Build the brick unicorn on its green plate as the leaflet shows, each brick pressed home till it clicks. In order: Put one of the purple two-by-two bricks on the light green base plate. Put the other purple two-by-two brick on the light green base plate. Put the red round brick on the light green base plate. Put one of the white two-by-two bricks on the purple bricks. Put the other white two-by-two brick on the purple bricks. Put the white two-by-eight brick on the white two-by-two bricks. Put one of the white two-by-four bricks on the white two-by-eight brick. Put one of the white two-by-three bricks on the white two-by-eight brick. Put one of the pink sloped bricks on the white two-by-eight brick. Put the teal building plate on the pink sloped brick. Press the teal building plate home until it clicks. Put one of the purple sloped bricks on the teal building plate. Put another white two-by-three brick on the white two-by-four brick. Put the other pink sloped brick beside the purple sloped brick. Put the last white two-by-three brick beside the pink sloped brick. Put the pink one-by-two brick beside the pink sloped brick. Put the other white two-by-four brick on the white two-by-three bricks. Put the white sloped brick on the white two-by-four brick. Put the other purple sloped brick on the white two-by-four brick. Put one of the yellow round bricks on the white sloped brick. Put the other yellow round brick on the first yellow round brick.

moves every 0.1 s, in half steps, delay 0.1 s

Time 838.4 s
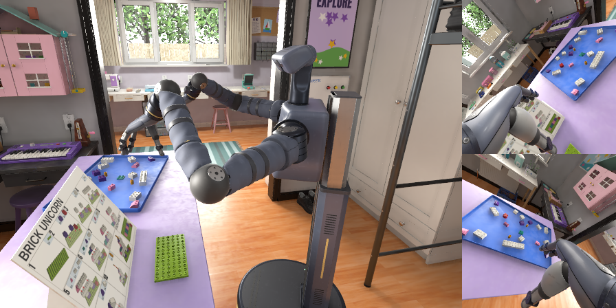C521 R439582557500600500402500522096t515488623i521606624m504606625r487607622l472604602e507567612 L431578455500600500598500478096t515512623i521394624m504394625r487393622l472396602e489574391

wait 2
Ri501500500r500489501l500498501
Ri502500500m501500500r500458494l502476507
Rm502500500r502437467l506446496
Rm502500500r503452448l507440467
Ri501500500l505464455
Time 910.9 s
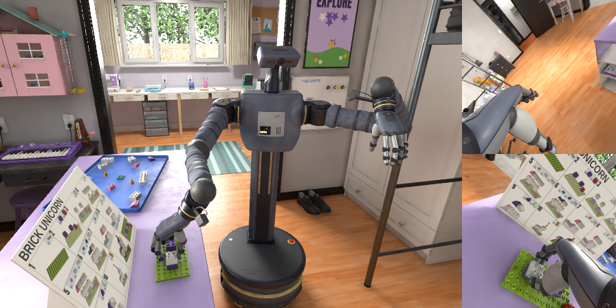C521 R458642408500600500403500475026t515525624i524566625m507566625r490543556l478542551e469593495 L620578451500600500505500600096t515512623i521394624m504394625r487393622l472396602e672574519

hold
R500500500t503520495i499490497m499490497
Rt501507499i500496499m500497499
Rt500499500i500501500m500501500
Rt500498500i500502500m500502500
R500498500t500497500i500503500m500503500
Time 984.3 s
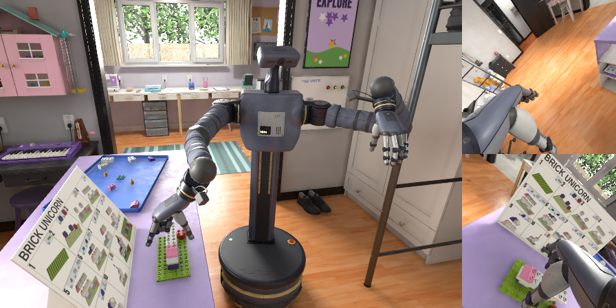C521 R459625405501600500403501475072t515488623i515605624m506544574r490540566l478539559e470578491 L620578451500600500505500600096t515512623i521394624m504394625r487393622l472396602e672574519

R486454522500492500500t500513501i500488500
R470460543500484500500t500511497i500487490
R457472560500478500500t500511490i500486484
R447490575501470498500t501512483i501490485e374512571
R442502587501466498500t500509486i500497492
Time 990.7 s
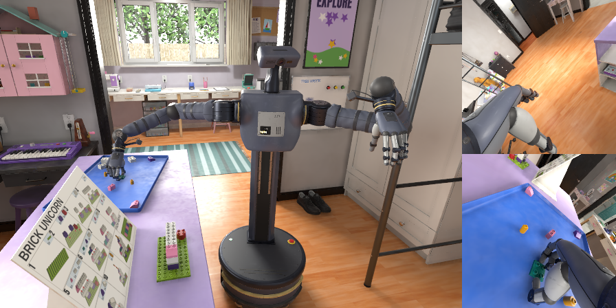C521 R362654554500600500501500400020t516519606i518564607m506544574r490540566l478539559e423581616 L620578451500600500505500600096t515512623i521394624m504394625r487393622l472396602e672574519

Rt500505499i500499498m500500499r500500499
Rt501508498i501496497m500500497r500500497l501500497
Rt500508498i501493497
Rt500505498m500500497r500500497
Rm500500497r500500497l501501498
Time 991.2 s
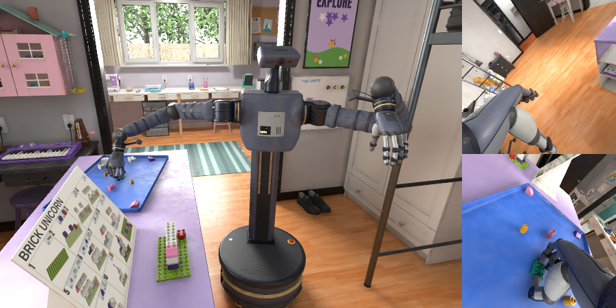C521 R362654555500600500501500400016t517523607i517565608m506544571r490540563l479539557e423581616 L620578451500600500505500600096t515512623i521394624m504394625r487393622l472396602e672574519

R499500497m500500497l501501498 L500500500
R499496497m500500497r500500497l500501498
R501490498
R500484500t499504498m500500497r500501497l500500498
R501478503 L500500500
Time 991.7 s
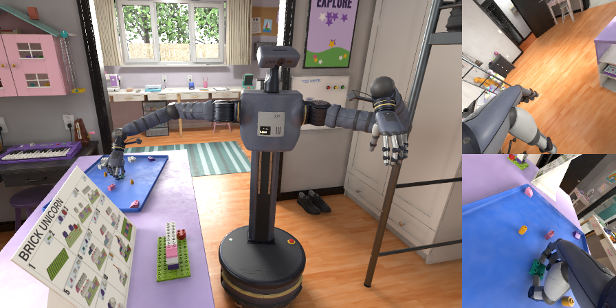C521 R362652554500600500501500400016t518523607i517565608m506544567r490540559l479540554e423580616 L620578451500600500505500600096t515512623i521394624m504394625r487393622l472396602e672574519

R502472501m500500497r500501498l500501498
R500468500
R500464500
R500470500t498503497m500501499r500501499l500501499
R500480500
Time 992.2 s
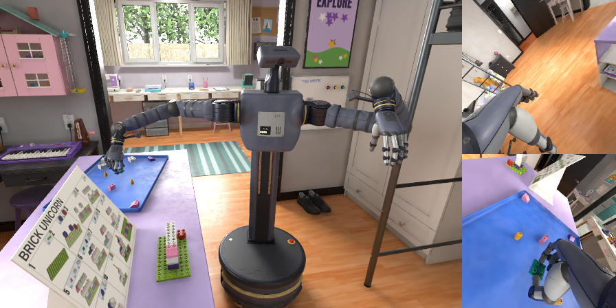C521 R362644554500600500501500400016t518524608i517565608m506544563r490541557l478541552e424577618 L619578451500600500505500600096t515512623i521394624m504394625r487393622l472396602e672574519

R500490500
hold
hold
R506486490
R518470476498502499500
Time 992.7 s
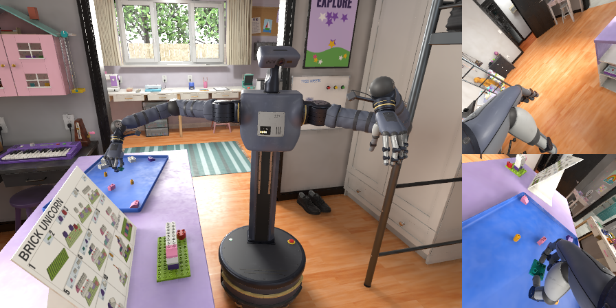C521 R362642554500600500501500400017t517523607i517565608m506545563r490542556l478542551e424576618 L619578451500600500505500600096t515512623i521394624m504394625r487393622l472396602e672574519

R533468452498506499500
R547472430498510499500
R556478420500512500500e498462496
R558482416498512499500e493462488
R559486414498512499500
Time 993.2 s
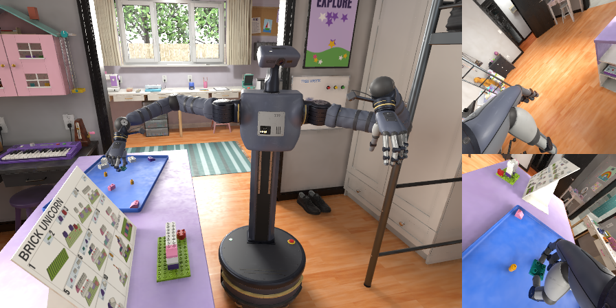C521 R374634537500600500493500400017t517523607i517565608m506545563r490542556l478542551e424569619 L620578451500600500505500600096t515512623i521394624m504394625r487393622l472396602e672574519

R559486414498512499500
R559484414498512499500
R558486413498512499500
R558486413498512499500
R559486414497514501500
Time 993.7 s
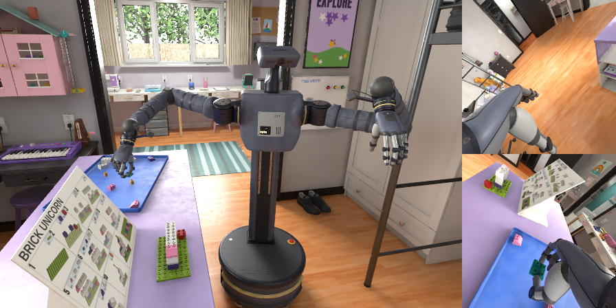C521 R390630513501600498482499402017t517523607i517565608m506545563r490542556l478542551e420558610 L620578451500600500505500600096t515512623i521394624m504394625r487393622l472396602e672574519

R559486414498516499500
R559486414497518498500e476514444
R559488414497520498500
R558488413498522499500
R558488413498524499500
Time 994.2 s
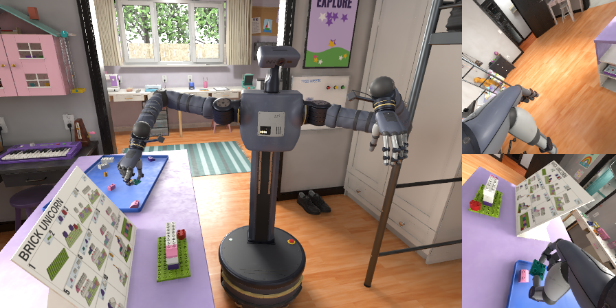C521 R406626489502600497466497406017t517523607i517565608m506545563r490542556l478542551e413559594 L619578451500600500505500600096t515512623i521394624m504394625r487393622l472396602e672574519

R558488413498524499500
R558488413498526499500
R559490414498530499500
R559490414499532497500
R559490414499532497500
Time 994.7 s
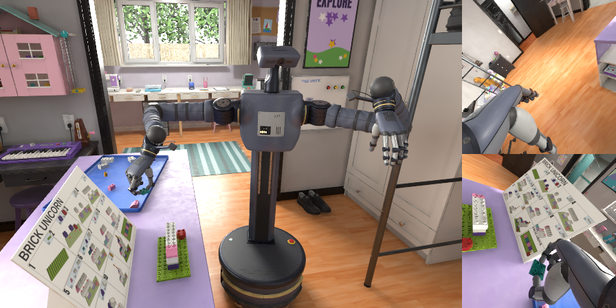C521 R422623465502600495443497418017t517523607i517565608m506545563r490542556l478542551e409572568 L619578451500600500505500600096t515512623i521394624m504394625r487393622l472396602e672574519

R559492414500532500500
R559492414500534500500e544534376
R559490414499536497500t498503497r499501500e555520376
R559492414499536497500
R559492414500534500500
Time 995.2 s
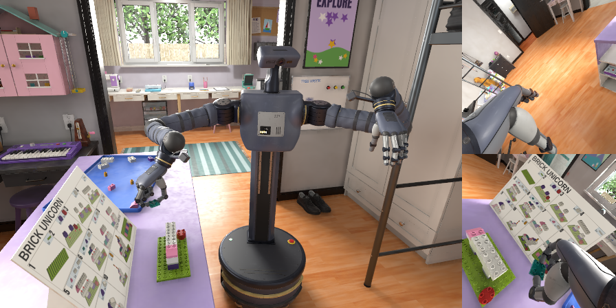C521 R437621443503600494422499438017t516523607i517565608m506545563r490542556l478542551e419582534 L619578451500600500505500600096t515512623i521394624m504394625r487393622l472396602e672574519

R559494414500534500500
R559498414499534497500
R557508418499534497500
R545528436498526499500
R531544456497518501500
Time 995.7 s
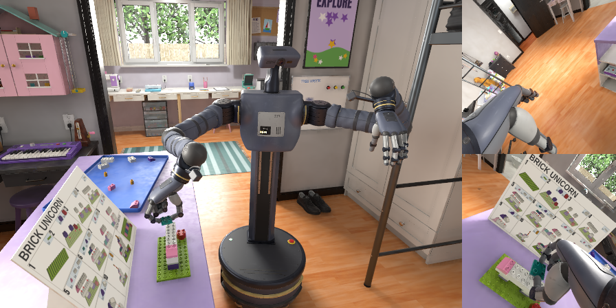C521 R453621419503600494405501467017t515523607i517565608m506545563r490543556l478542551e444584504 L620578451500600500505500600096t515512623i521394624m504394625r487393622l472396602e672574519

R513542480
R503532495498502499500
R497520501
R497512501
R500506500
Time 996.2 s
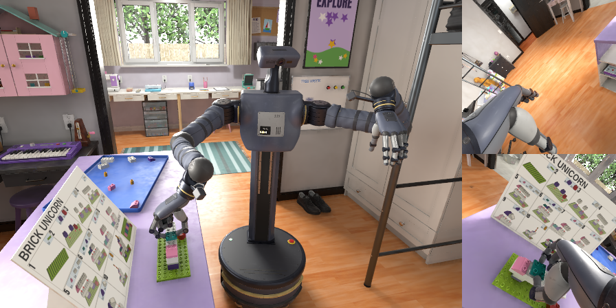C521 R457630413503600492403501475017t515523607i517565608m506545563r490543556l478542551e454587499 L619578451500600500505500600096t515512623i521394624m504394625r487393622l472396602e672574519

R500504500
hold
hold
hold
hold
R501502498498508503500e507494497
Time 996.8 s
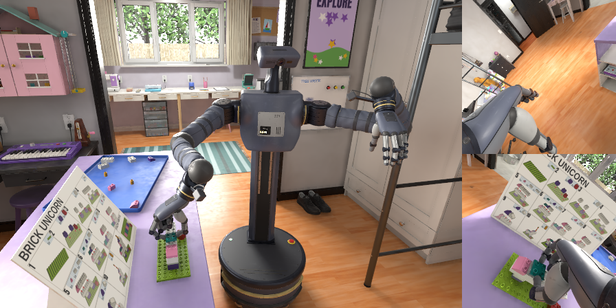C521 R457631413503600492403501475017t515523607i517565608m506545563r490543556l478542551e453588500 L620578451500600500505500600096t515512623i521394624m504394625r487393622l472396602e672574519

R501504498495514504500
R503504499496510502500
R502504501
R502504501
hold
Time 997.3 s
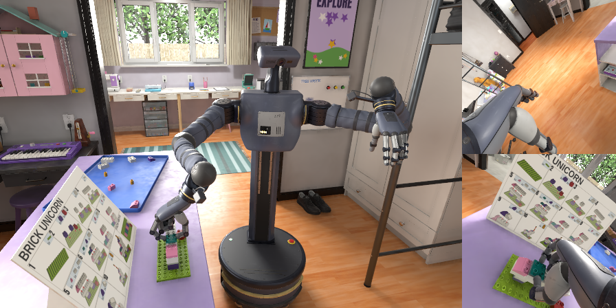C521 R457632412500599490402499482017t515523607i517565608m506545563r490543556l478542551e455587499 L620578451500600500505500600096t515512623i521394624m504394625r487393622l472396602e672574519

R501502498
R498500499
R497500501
R496500502
R501500503
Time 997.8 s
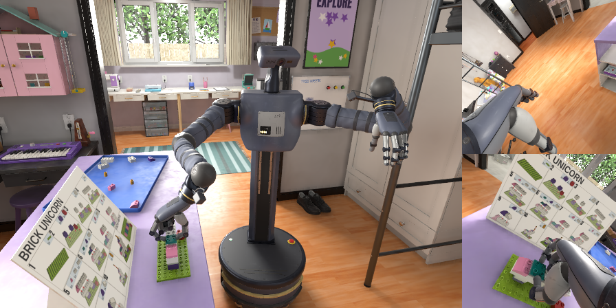C521 R457632412500599490402499482017t515523607i517565608m506545563r490543556l478542551e455587499 L620578451500600500505500600096t515512623i521394624m504394625r487393622l472396602e672574519

R503500502
R502502501
R500504500t499503498i502490495
R498506499
R498512499
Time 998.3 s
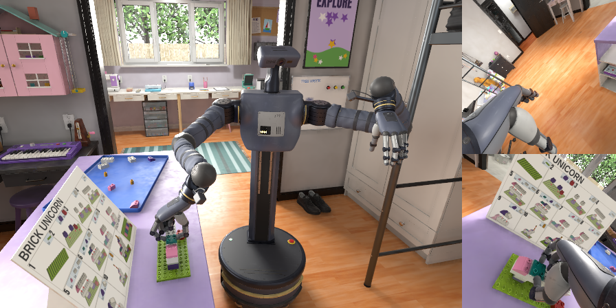C521 R457633413500599490402499482017t515523607i517565608m506545563r490543556l478542551e455588499 L620578451500600500505500600096t515512623i521394624m504394625r487393622l472396602e672574519

R498514499
R498516499
hold
hold
R500500500
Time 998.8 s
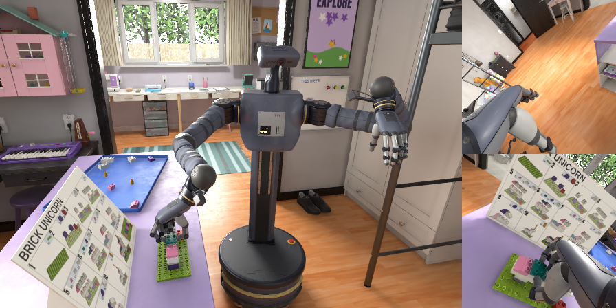C521 R457634413501599490402499482016t515523606i518564606m506545563r490543556l478542551e455588499 L620578451500600500505500600096t515512623i521394624m504394625r487393622l472396602e672574519

R500496500
R501496498
hold
hold
hold
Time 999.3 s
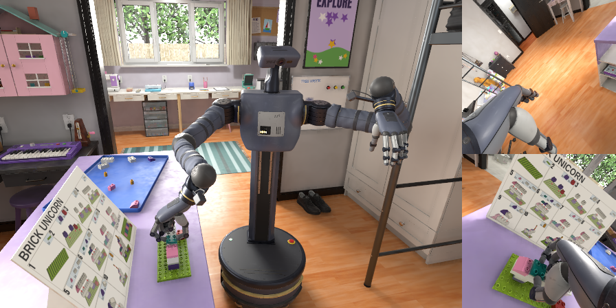C521 R457633413501599490402499482016t515523607i518564607m506545563r490543556l478542551e455588499 L620578451500600500505500600096t515512623i521394624m504394625r487393622l472396602e672574519

R500500500t500503499i501494498
R500498500t500501500i500498500
Rt500499500i500501500
Rt500497500i500502500
R500498500t500496501i500503500
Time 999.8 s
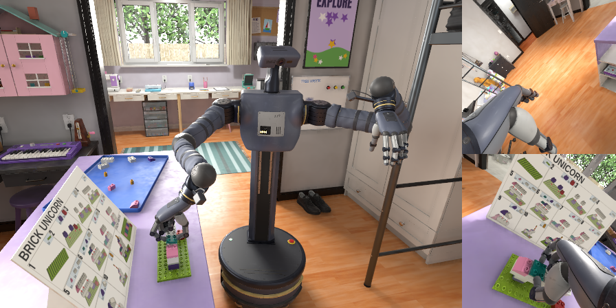C521 R457633413501599490402499482017t515523607i518565607m506545563r490543556l478542551e455588499 L620578451500600500505500600096t515512623i521394624m504394625r487393622l472396602e672574519

R500494500t499495500i499504500
R500484500t500495500i499510500m500499505r500498503l501498502
R499476502t501498499i499509500m500498507r501497504l500499503
R499470502i499506500m500499507r500498506l501498505
R500472500m500500506
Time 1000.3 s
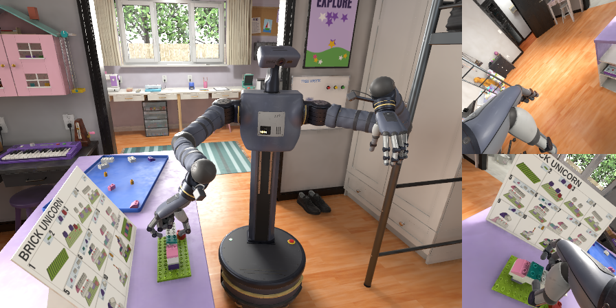C521 R457629413500599490402499482028t515516607i517576607m506543569r490540559l478541553e455587499 L620578451500600500505500600096t515512623i521394624m504394625r487393622l472396602e672574519

R500482500l500500502
R500494500m500500503r500500502l500500502
Rr500500502
Rr500500502l500500502
Rr500500502
hold
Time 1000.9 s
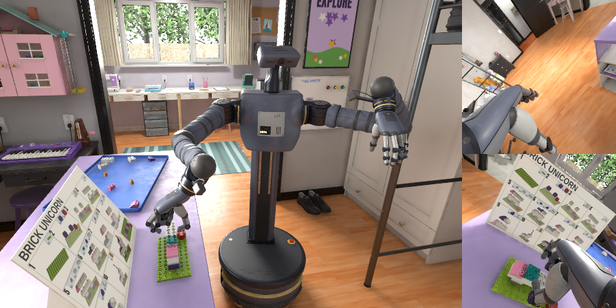C521 R457626412501599490402499482028t516517607i516577607m506543574r490540565l478540558e455585498 L620578451500600500505500600096t515512623i521394624m504394625r487393622l472396602e672574519

Rt504502501i500503502m500500501l501500501
Rt528516504i500519507m499499515r500499504
Rt547536497i502539506m498529545r499509534l500500516
Rt546554482i508554491m498581543r494550554l492520540
Rt522561469i508543483m499600511r493594531l483562537
Rt494552470i508520488m500572484r494592493l478577508
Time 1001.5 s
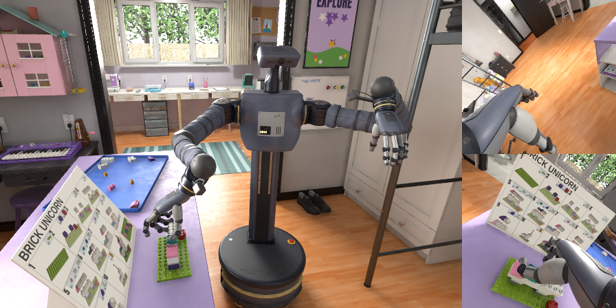C521 R457626412501599490402499482032t564551605i519619613m504576623r489552605l478541581e455585498 L620578451500600500505500600096t515512623i521394624m504394625r487393622l472396602e672574519

Rt485532480i504506495l488557485
Rt492510493i501498503m500506495l498519489
Rt496494506i494478518m500480513r500495504l501505496
Rt493479513i491446528m500433515r502455521l502485510
Rt482466513i492422520m501405482r506411504l511442510
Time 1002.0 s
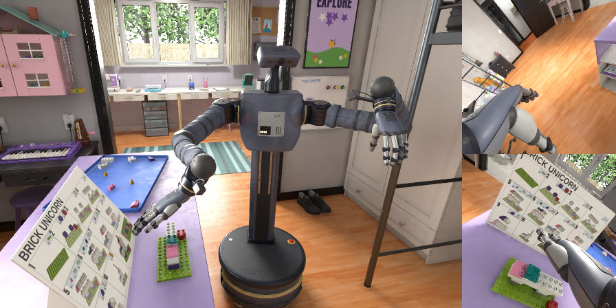C521 R457626412500599490402499482023t560600576i524634607m504641612r483641601l459618590e455585498 L620578451500600500505500600096t515512623i521394624m504394625r487393622l472396602e672574519

Rt471458502i497437506m502427454r507414463l517424481
Rt472465495i501466498m501469455r504451447l514445459
Rt481479494i501491498m501494478r502488465l509482464
Rt490489497i500496499
Rt497497498l501500495
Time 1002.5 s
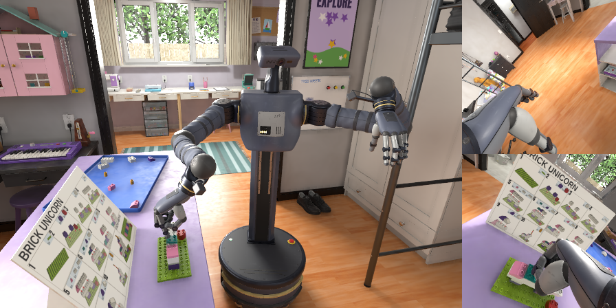C521 R457626413500599490402499482000t526549584i517554626m506544576r490541569l477538564e455585498 L620578451500600500505500600096t515512623i521394624m504394625r487393622l472396602e672574519

R502496501503500499500t498497498r500500499l500500498
R506486502509500501500i500497499
R511490502513500501500i501497499
R512508503513500501500
R508520503509500501500
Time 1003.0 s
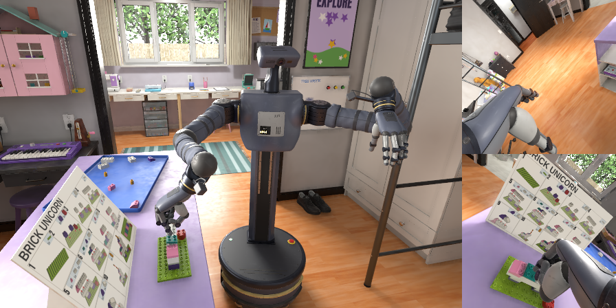C521 R458624413500600496402499482000t521544580i517549625m506543574r490540566l478539560e458583496 L620578451500600500505500600096t515512623i521394624m504394625r487393622l472396602e672574519

R502518501
R500514500
R500516500i499501500
R500522500i499501500
R502526501i499502501
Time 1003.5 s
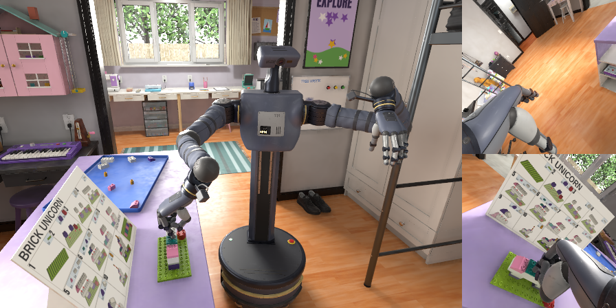C521 R459627413500600499402499482000t521544580i518547624m506543574r490540566l478539560e460584496 L620578451500600500505500600096t515512623i521394624m504394625r487393622l472396602e672574519

R502528501i499504501
Ri499502501
R503514499
R503496499i499502501
R502480501i499503501 L499500497
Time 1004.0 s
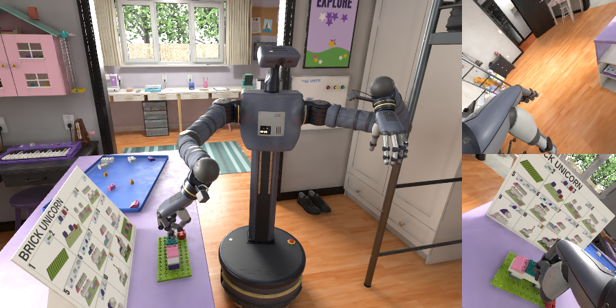C521 R459628413499600499402499482000t521544580i517546624m506543574r490540566l478539560e460585496 L620578451500600500505500600096t515512623i521394624m504394625r487393622l472396602e672574519

R500466500e497478498
R499464502i500501500e497478498
R498474503i500499500e496484500
R499486502 L498500499
R500494500
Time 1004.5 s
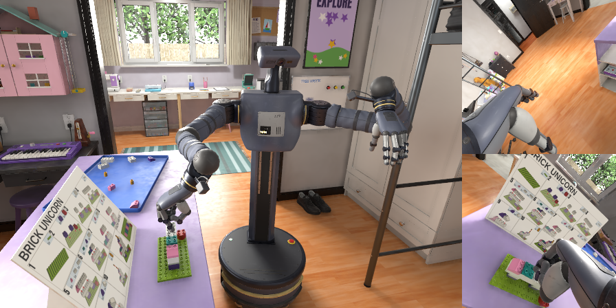C521 R459621414500600499402500482000t521544580i517549625m506543574r490540566l478539560e460580495 L620578451500600500505500600096t515512623i521394624m504394625r487393622l472396602e672574519

R501496498
hold
hold
hold
hold
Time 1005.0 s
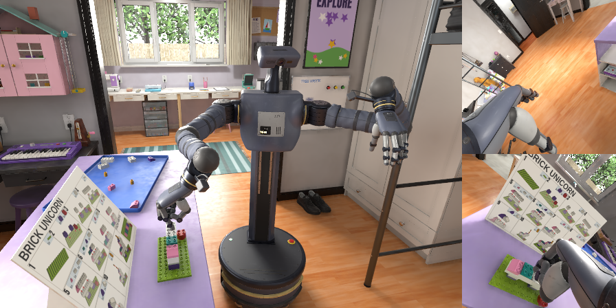C521 R459620413500600500402500482000t521544580i517548625m506543574r490540566l478539560e460580495 L620578451500600500505500600096t515512623i521394624m504394625r487393622l472396602e672574519

R500496500 L500496500
R500482500e500484500 L500482500e500482500
R500466500e500468500 L500466500e500468500
R499454502e500458500 L501454503e499460497
R499452502e500458500 L501454503e498458499
R499456502e500458500 L500456500e498458499
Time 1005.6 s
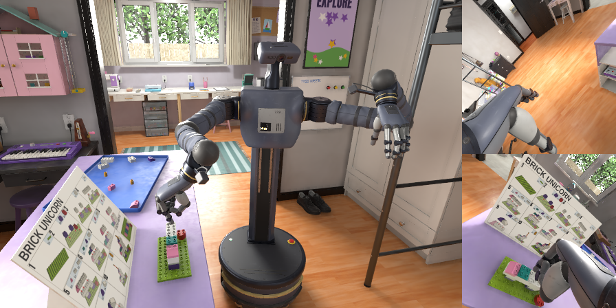C521 R459613413500600500402500482000t521544580i517548625m506543574r490540566l478539560e460574495 L620571451500600500505500600096t515512623i521394624m504394625r487393622l472396602e672568518

R500460500e500458500 L499458497e500458500
R500464500e500460500 L498464499e501460503
R500474500e502468501 L500476500e506466506
L502490501
hold
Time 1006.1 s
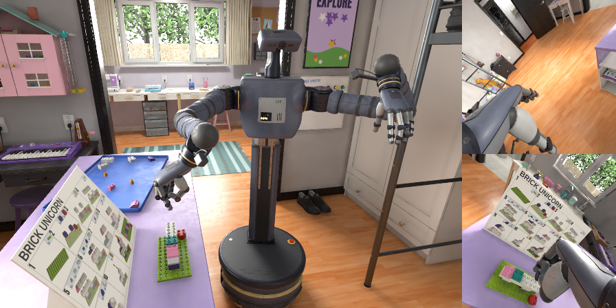C521 R459603413500600500402500482000t521544580i517548625m506543574r490540566l478539560e460563495 L619561451500600500505500600096t515512623i521394624m504394625r487393622l472396602e672557519

hold
L498498499
hold
B500500498
B500500486
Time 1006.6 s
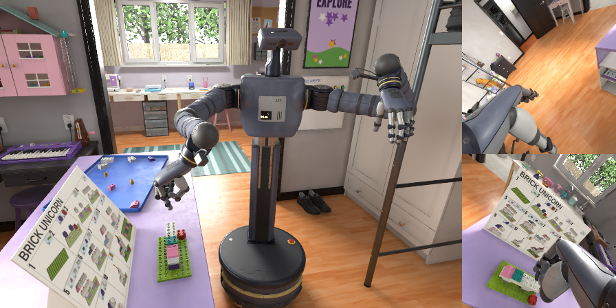C521 R459603413500600500402500482000t521544580i517548625m506543574r490540566l478539560e460563495 L620561451500600500505500600096t515512623i521394624m504394625r487393622l472396602e672556519

B500500469
R494502501 L494500498 B500500456
R492502502 B500500455
B500500465
B500500483
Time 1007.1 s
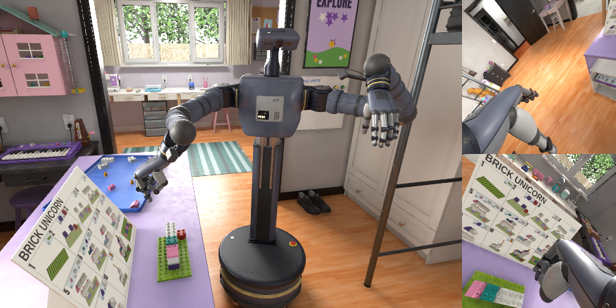C521 R439603425500600500400500494000t521544580i517548625m506543574r490540566l478539560e450563506 L603561443500600500516500599096t515512623i521394624m504394625r487393622l472396602e663556505

R510496499 L511500502
hold
hold
hold
hold
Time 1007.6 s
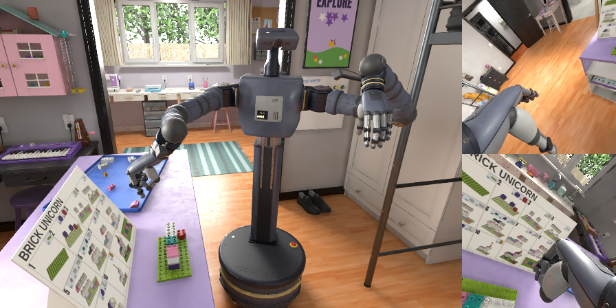C521 R436602428500600500400500496000t521544580i517548625m506543574r490540566l478539560e447563509 L600561442500600500519500598096t515512623i521394624m504394625r487393622l472396602e661556502

hold
hold
hold
Rt500501506i499507502m500500503
Rt498495525i500523504m499504520
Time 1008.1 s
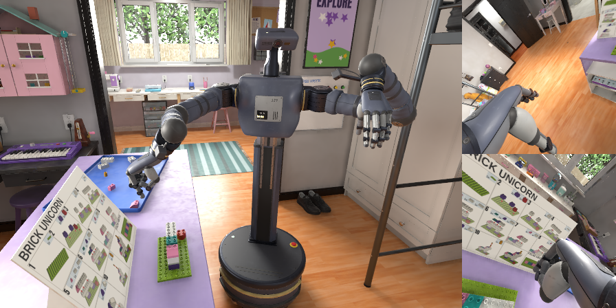C521 R435603428500600500400500496000t521544580i517548625m506543574r490540566l478539560e447563509 L599561442500600500519500598096t515512623i521394624m504394625r487393622l472396602e661556502

Rt496473541i501542502m499525542l501500500
Rt495449534i505542499m500549543
Rt497454516i505531497m501556527
Rt498471501i503520496m501533508
Rt499488498i503512497m501517500
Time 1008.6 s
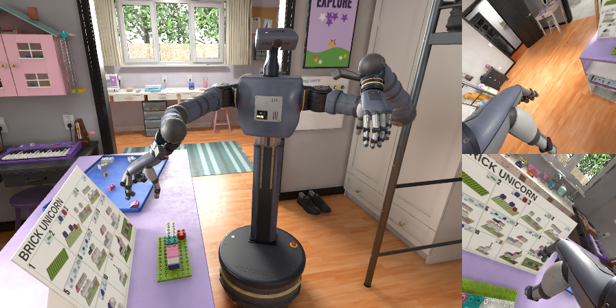C521 R435603428500600500400500496077t516500625i520594628m505589625r490540566l478539560e447563509 L599561442500600500519500598096t515512623i521394624m504394625r487393622l472396602e661556502

hold
hold
R496490514500496500500t500503501i501495501m500496500
R491480532500488500500t500511501i500486501m500488500
R481486559500478500500t500511501i500486500m500488500
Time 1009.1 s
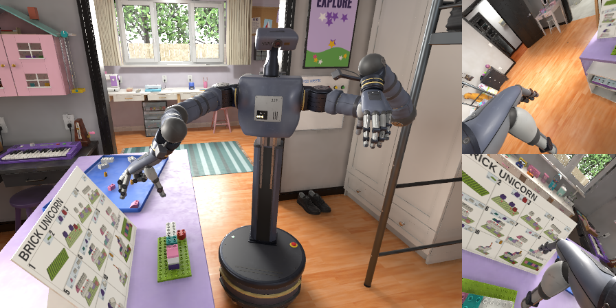C521 R435602429500600500400500495096t515489623i524604625m506605625r490540566l478538560e446563510 L599561442500600500519500598096t515512623i521394624m504394625r487393622l472396602e661556502

R474496585500470500500t500512500i500489500m500488500
R470502599501466498500t500511500i500488500m500488500
R472504603501464498500t500512500i500495500m500488500e411506614
R472506603500464500500t500505500i500496500m500495500e421498620
R472508603503462499500t500504500i500497500m500496500e432490625
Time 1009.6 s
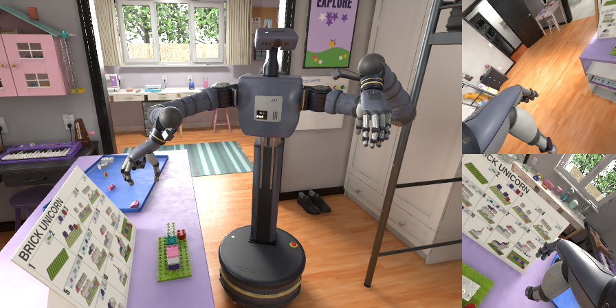C521 R429601452500600499405499468060t515508625i523583625m506584625r490540566l478538560e422566534 L599560442500600500519500598096t515512623i521394624m504394625r487393622l472396602e661556502

R472508603503462499500t500504500
R471506600501464498500t500501500i500499500m500499500
R470506602501464498500t500506500i500497500m500496500r500500499l501501499
R470506602501462498500t500501500i500499500m500499500r500500499l501501500
R473508602501464498500t500506499i500497499m500497499r500500499l500500499
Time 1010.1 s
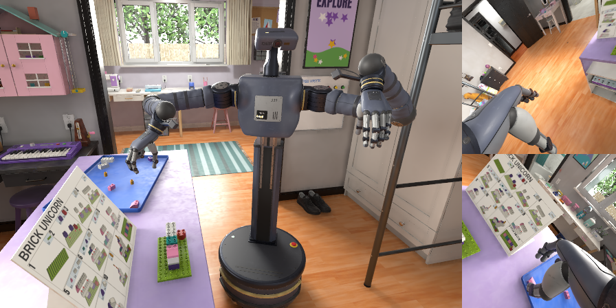C521 R421603480499600499423499437051t515513625i523580626m506580625r490540566l479539559e408561571 L599561442500600500519500598096t515512623i521394624m504394625r487393622l472396602e661556502

R473508602500464500500t500499500i500501500m500501500r500500501l500500501
R471510600500464500500r500500501
R471512600501464498500e541432626
R471516600501464498500e550440611
R471516600501464498500e556444598
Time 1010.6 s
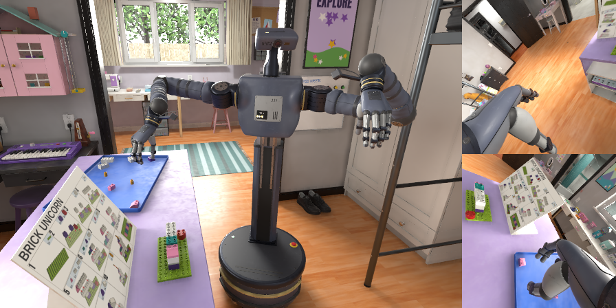C521 R414605509499600500449500414050t515515624i523580625m506579625r490540566l479539560e413542608 L599561442500600500519500598096t515512623i521394624m504394625r487393622l472396602e661556502

R473516594501464498500e555448578
R473516587500466500500
R474518585500470500500e545482555
R473518583500470500500e543520563
R475518584500468500500e539546561
